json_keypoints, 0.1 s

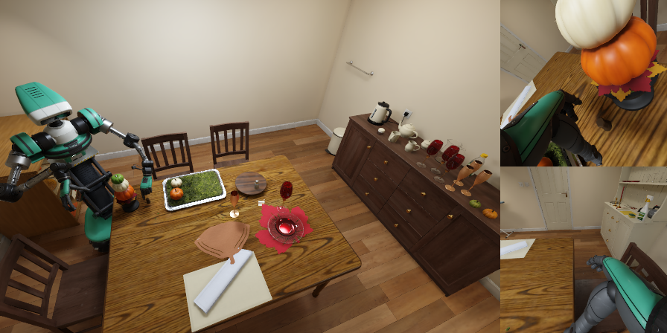R 566 -210 335, 50 30 -82, 51 -86 0, 96, tips 15 -23 117, 21 117 118, 4 117 119, -13 118 115, -28 115 95. L 615 131 105, 0 0 -100, -51 86 0, 71, tips 15 12 123, 15 -104 124, 6 -44 82, -10 -40 76, -21 -38 79. Base. Camera 1799 -390 1414, -38 63 -68, 83 55 5
{"right": {"points": [506.2, -245.2, 433.1, 536.0, -159.9, 335.1, 595.5, -259.5, 335.3], "thumb": [14.7, -23.4, 117.1], "index": [21.0, 117.0, 117.5], "middle": [3.7, 117.1, 118.7], "ring": [-12.9, 117.5, 115.4], "little": [-28.2, 114.7, 94.5]}, "left": {"points": [614.0, 131.6, 224.8, 591.4, 170.5, 104.6, 637.8, 92.3, 104.9], "thumb": [14.9, 11.8, 123.1], "index": [15.4, -104.1, 124.3], "middle": [5.9, -44.2, 81.7], "ring": [-10.5, -40.2, 76.0], "little": [-21.0, -37.8, 79.0]}, "base": [0.0, 0.0, 0.000]}

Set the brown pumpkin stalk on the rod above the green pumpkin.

{"right": {"points": [506.1, -245.1, 433.2, 535.9, -159.9, 335.1, 595.5, -259.4, 335.3], "thumb": [15.1, -23.4, 117.3], "index": [20.9, 117.1, 117.4], "middle": [3.7, 117.1, 118.6], "ring": [-12.9, 117.6, 115.3], "little": [-28.3, 114.9, 94.6]}, "left": {"points": [614.1, 131.5, 224.8, 591.5, 170.4, 104.6, 637.8, 92.2, 104.9], "thumb": [15.0, 12.4, 123.0], "index": [15.5, -105.0, 124.2], "middle": [6.3, -43.0, 75.6], "ring": [-9.9, -40.2, 66.8], "little": [-21.6, -39.3, 61.9]}, "base": [0.0, 0.1, 0.000]}
